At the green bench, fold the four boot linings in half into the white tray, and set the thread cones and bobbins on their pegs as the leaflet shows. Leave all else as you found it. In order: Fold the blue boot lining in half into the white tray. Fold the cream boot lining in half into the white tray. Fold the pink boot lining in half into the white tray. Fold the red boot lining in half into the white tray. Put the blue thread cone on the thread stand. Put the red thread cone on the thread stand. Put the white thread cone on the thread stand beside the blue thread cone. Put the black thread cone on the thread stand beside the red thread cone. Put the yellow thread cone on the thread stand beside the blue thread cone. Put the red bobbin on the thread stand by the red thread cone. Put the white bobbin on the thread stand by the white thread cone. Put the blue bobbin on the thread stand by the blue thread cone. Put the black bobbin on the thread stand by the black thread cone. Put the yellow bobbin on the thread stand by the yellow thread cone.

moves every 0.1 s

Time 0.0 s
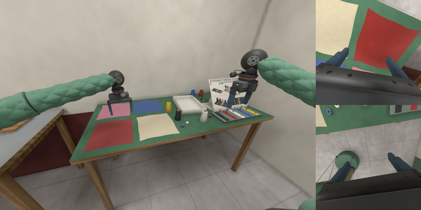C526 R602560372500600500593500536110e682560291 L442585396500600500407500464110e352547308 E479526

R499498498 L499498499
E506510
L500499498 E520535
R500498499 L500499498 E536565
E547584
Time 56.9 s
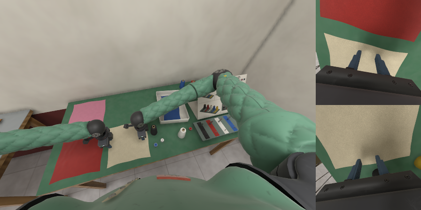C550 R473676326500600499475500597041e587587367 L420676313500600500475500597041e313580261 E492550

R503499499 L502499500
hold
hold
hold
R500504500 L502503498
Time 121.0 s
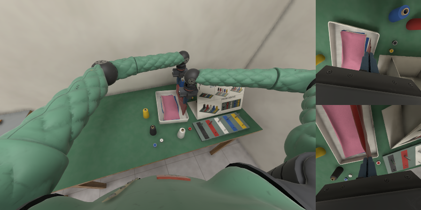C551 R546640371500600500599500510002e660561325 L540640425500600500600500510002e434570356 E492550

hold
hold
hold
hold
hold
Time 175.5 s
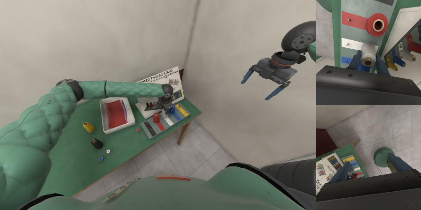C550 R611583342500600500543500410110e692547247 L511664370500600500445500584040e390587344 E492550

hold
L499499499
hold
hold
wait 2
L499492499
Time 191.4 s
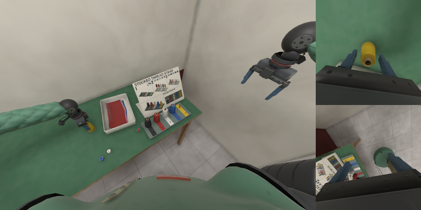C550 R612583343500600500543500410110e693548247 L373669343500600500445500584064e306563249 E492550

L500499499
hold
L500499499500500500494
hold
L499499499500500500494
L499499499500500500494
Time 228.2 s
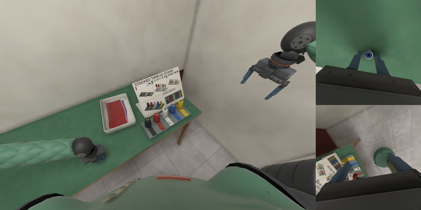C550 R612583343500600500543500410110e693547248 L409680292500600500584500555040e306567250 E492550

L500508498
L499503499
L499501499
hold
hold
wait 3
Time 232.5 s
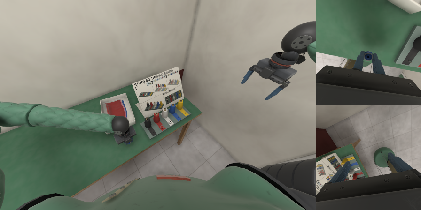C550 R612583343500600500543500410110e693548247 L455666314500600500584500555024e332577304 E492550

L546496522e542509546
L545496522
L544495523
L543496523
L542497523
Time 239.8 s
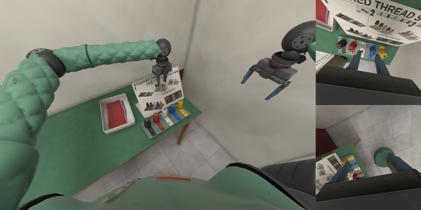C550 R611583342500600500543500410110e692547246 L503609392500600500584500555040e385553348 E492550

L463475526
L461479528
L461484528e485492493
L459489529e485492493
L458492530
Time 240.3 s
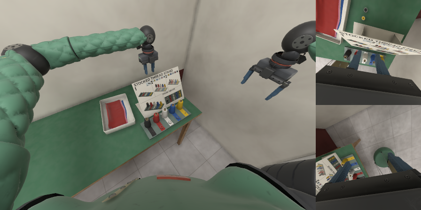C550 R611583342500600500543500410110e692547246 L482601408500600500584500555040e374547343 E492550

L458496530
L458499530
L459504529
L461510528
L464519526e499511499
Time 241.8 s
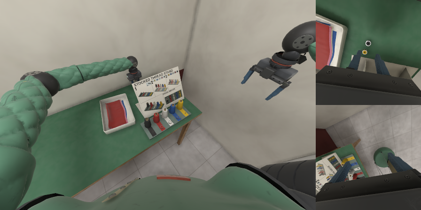C550 R612583342500600500543500410110e693548246 L451652433500600499584500555040e370572338 E492550

L498542499
L499538499
L499534499
L499528499
L499524499e513514502
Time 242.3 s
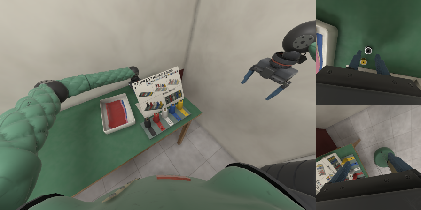C550 R612583342500600500543500410110e692548246 L450674433500600500584500555040e374583337 E492550

L499521499e513511503
L499517499
L500512499
L499507499
L499503498
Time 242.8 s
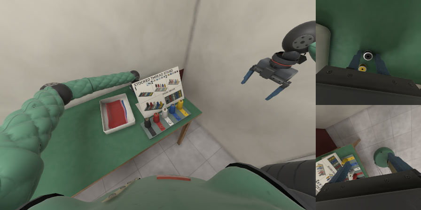C550 R612583342500600500543500410110e692548246 L450682433500600500584500555040e376587338 E492550

hold
L499499499
hold
L500499499500500500495
hold
L499498499500500500495
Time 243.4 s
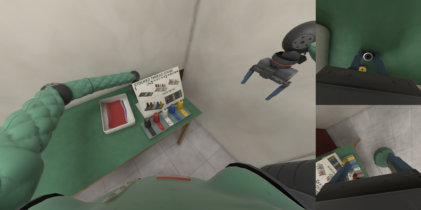C550 R612583342500600500543500410110e692548246 L450682433500600500584500555035e376587338 E492550

L499498499500500500495
hold
L499498498501500500495
L499498498501500500495
hold
hold
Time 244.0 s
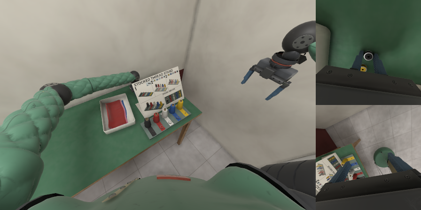C550 R612583342500600500543500410110e692548246 L450682433500600500584500555027e376587337 E492550

L500499499500500500495
hold
L499499499500500499495
hold
L499499499500500500495
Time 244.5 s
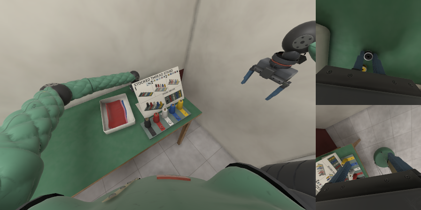C550 R612583342500600500543500410110e692548246 L450682433500600500584500555025e376587337 E492550

hold
hold
L499492499
L499483499500500500504
L499473499
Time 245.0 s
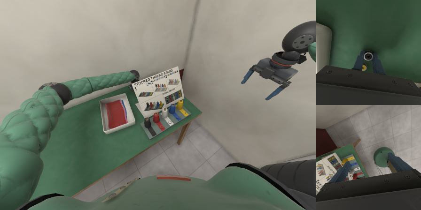C550 R612583342500600500543500410110e692548246 L450679433500600500584500555025e375586337 E492550

L497467497e497485503
L489462491e487481498
L478461483e476481491
L469469475
L463478470
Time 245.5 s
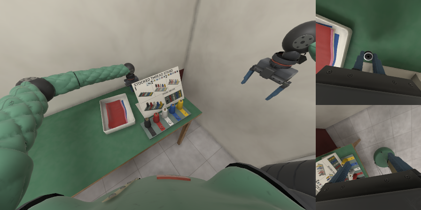C550 R611583341499600500543500410110e692548246 L442661427500600501584500555024e362576332 E492550

L461483470
L461483469
L464483466e467490473
L468483462e469489473
L477485458e472491473
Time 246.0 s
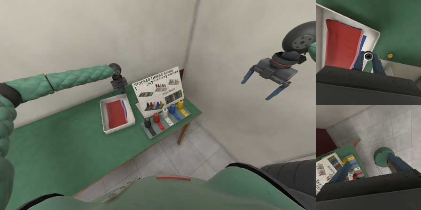C550 R612583342500600500543500410110e693548246 L425654412500600501584500555024e342570316 E492550

L484486453e474493473
L495487451e479496476
L505490449e484499480
L514493450e489499486
L519494452e493500491
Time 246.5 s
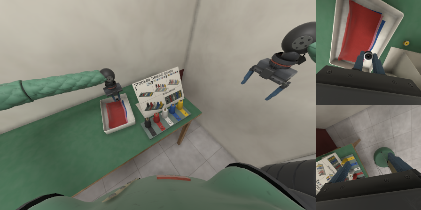C550 R612583342500600500543500410110e693548246 L422648387500600501584500555024e329567303 E492550

L523494454e497503495
L525495454e499502498
L528496456
L530497459
L535497461
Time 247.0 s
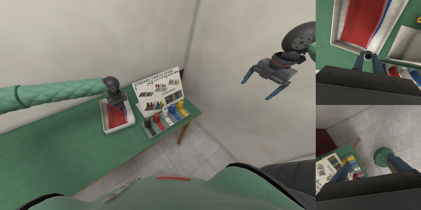C550 R612583342500600500543500410110e693548247 L435646363500600500584500555024e328568301 E492550

L538498465
L541499469
L544500473e525510529
L545500477e530510532
L546501479e532513532
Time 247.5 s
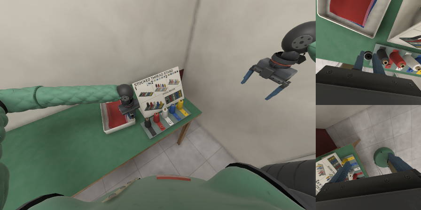C550 R612583342500600500543500410110e693548247 L459645346500600500584500555024e339573313 E492550

L546501480e536515532
L546502481e539514532
L546505481
L544510481
L531519487
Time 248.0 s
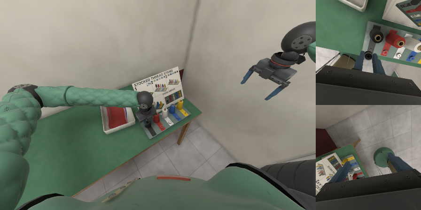C550 R612583342500600500543500410110e692548247 L484649336500600500584500555024e359582329 E492550

L519528492
L507529496
L501526497
L499519499
L499513499
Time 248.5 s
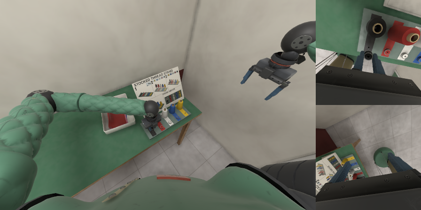C550 R611583342500600500543500410110e692548247 L489663334500600500584500555024e364591329 E492550

L500506499
L500501499
hold
hold
L498502499
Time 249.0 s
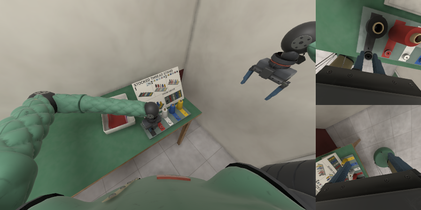C550 R611583342500600500543500410110e692548247 L489665334500600500584500555024e364592329 E492550

L499506499
L499509499
L499509499
L499509499
L500509499
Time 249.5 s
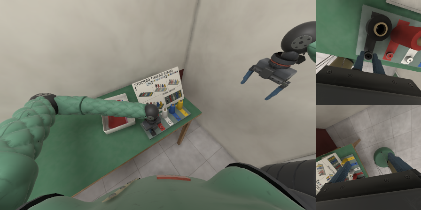C550 R611583342500600500543500410110e692548247 L489670334500600500584500555024e365595328 E492550

L500509499
L499510499
L499510499
L499509499
L499508499
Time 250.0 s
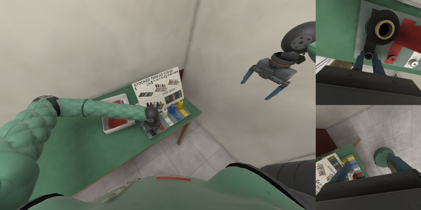C550 R611583342500600500543500410110e692548247 L489675334500600500584500555024e365597327 E492550

L499506499
L499504499
L499503499
hold
hold
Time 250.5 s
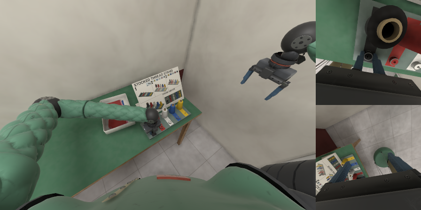C550 R611583342500600500543500410110e692548247 L489678334500600500584500555025e365599327 E492550

L499499499500500500516
hold
hold
hold
hold
hold
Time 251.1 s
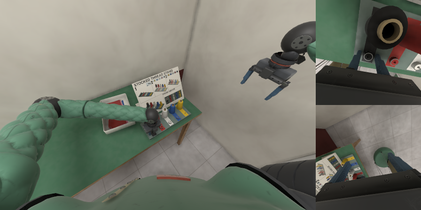C550 R611583342500600500543500410110e692548247 L489678334500600500584500555041e365599327 E492550

L500493499
L500485499
L500477499e501487507
L499471499
L499464499
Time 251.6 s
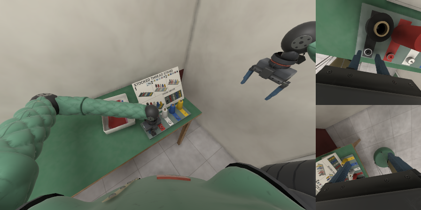C550 R611583342500600500543500410110e692548247 L489669334500600500584500555041e365594329 E492550

L498459499
L490456503
L481457505
L468469510
L458482514
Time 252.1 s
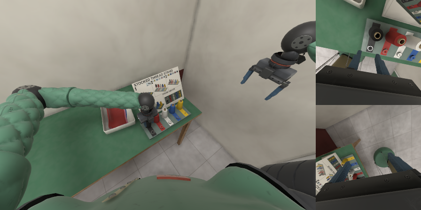C550 R611583342499600500543500410110e692548247 L481649337500600500584500555041e356581327 E492550

L452490517
L451494517499500499500
L452496517e466485471
L452497518499500499500e469485471
L455497520498500499500
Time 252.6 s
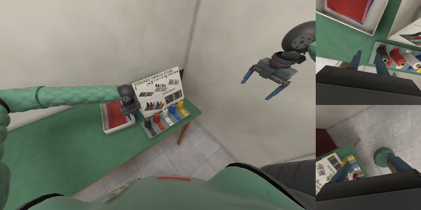C550 R612583342500600500543500410110e693548247 L459646346501600499584500555041e337573311 E492550

L455498524
L457499528499500499500
L461500531499500499500
L463501535498500499500
L467502537e499494500
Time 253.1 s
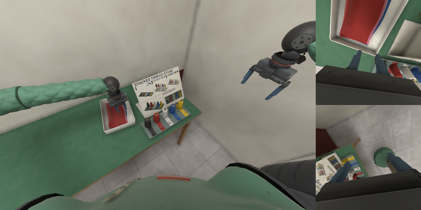C550 R612583342500600500543500410110e693548247 L435646363504600495584500555041e327569300 E492550

L470503541499500499500
L474504541499500499500
L477505542499500499500
L479506545
L487508547499500500500e520505525
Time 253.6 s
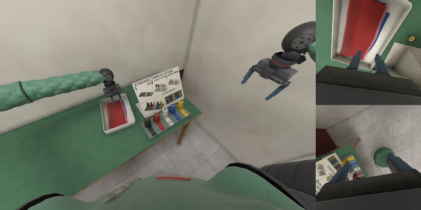C550 R612583342500600500543500410110e693548247 L421649386505600492584500555041e330569303 E492550

L498510546499500500500e526506531
L511511543e532510535
L523513539e536512536
L533514533501500500500e539513536
L539514528e541514535
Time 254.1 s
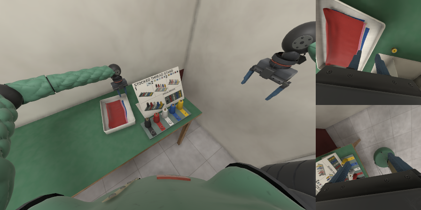C550 R612583342500600500543500410110e693548246 L429656408506599491584500555041e345573319 E492550

L542513524e543514534
L543513523e544512532
L539514520e542512528
L534516517
L525520511
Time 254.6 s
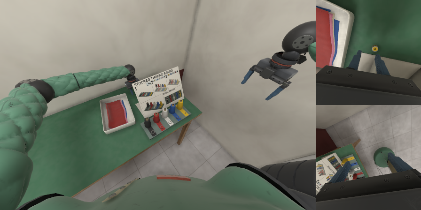C550 R612583342500600500543500410110e692548246 L450664421505599491584500555041e364579333 E492550

L517525505
L509526501
L505524499
L502520498e514513504
L501517497e512509504
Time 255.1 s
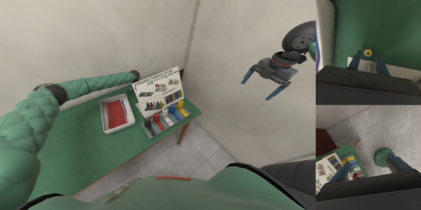C550 R611583342500600500543500410110e692548246 L456678422506599491584500555041e372586335 E492550

L500512498
L500508497
L500503498
hold
hold
hold
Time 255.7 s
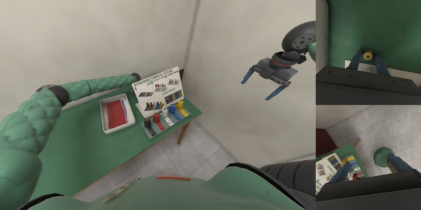C550 R612583342500600500543500410110e692548246 L456682422506599491584500555041e373588335 E492550

L499498499500500500495
hold
L499499499500500500495
L499499499500500500495
hold
L499498499500500500495
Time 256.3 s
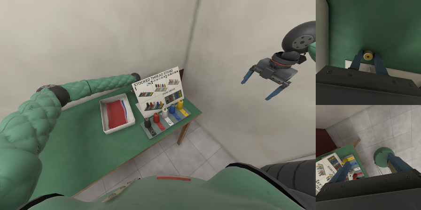C550 R612583342500600500543500410110e692548246 L456682422505599491584500555036e373588335 E492550

hold
L500498499500500500495
hold
L499499499500500500495
hold
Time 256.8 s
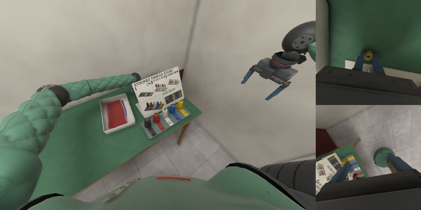C550 R612583342500600500543500410110e692548246 L456682422505599491584500555024e373588336 E492550

L499499498500500499495
hold
L499499499501500500495
hold
L500499499500500500500
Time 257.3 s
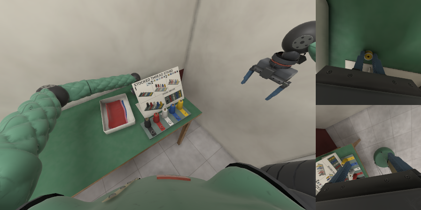C550 R612583342500600500543500410110e692548246 L456682422506599492584500555024e373588335 E492550

hold
hold
hold
L499492500
L498483500
L497473501
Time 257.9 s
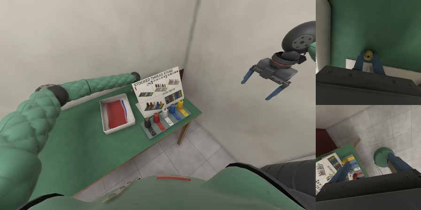C550 R612583342500600500543500410110e692548246 L456679422506599491584500555024e372587335 E492550

L498467501
L499458503e501480507
L499451504
L499449505
L500449505
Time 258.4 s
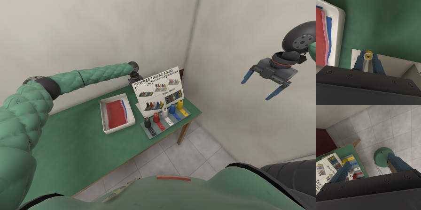C550 R612583342500600500543500410110e692548246 L455660424506599491584500555024e368576336 E492550

L500449505e504478507
L500448504e504476507
L500447505e505476507
L500448504e506478507
L500450504e508481507
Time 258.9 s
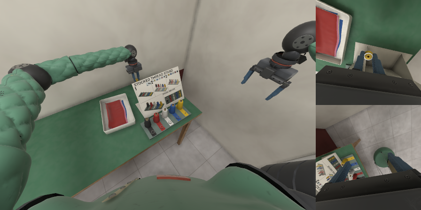C550 R612583342500600500543500410110e692548246 L456630427506599491584500555024e367562338 E492550

L501448504e508478507
Re500499507 L506450502
L512451498
L522456492
L530468486
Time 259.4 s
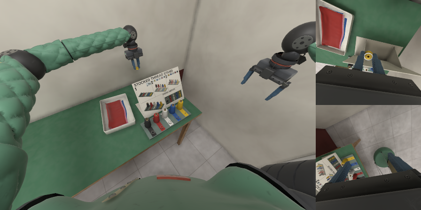C550 R612583342500600500543500410110e693548246 L461605427506599491584500555024e370550340 E492550

L538478481
L543488478
L544496476e525501513
L543499475e526501513
L543500475e526503512
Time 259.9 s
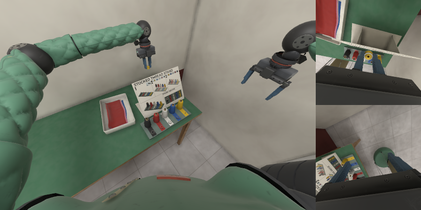C550 R611583342500600500543500410110e692548246 L484599416505599491584500555024e378547345 E492550

L543501475e529504513
L543504474e529507512
L543506475e530506512
Re500501506 L543510475
L541514476
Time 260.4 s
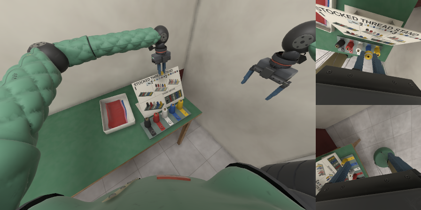C550 R611583342500600500543500410110e692548246 L505602405506599491584500555024e391549351 E492550

L539516476
L538522475
L535524477
L534526478
L534530478
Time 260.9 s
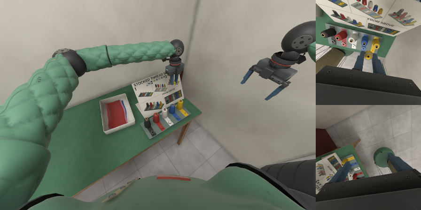C550 R611583342500600500543500410110e692548246 L528615392506599491584500555024e405557354 E492550

L532531479
L532532479e532520504
L532532479e532519503
L531533479e533521502
L529532480e533521501
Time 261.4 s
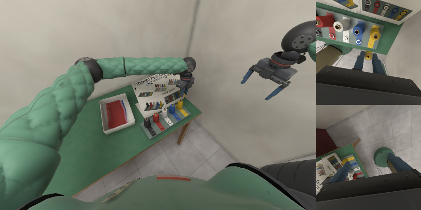C550 R611583342500600500543500410110e692548247 L545633381506599491584500555024e419567356 E492550

L524537483
L519541487
L510540493
L504536496
L500532498
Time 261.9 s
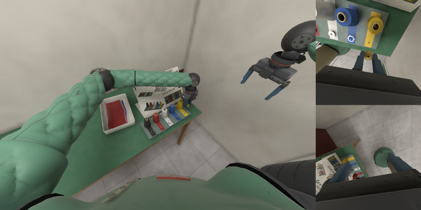C550 R611583342500600500543500410110e691548247 L554654376506599491584500555024e428579355 E492550

L499525498e510514497
L499517499
L499512499
L499506498
L499500499
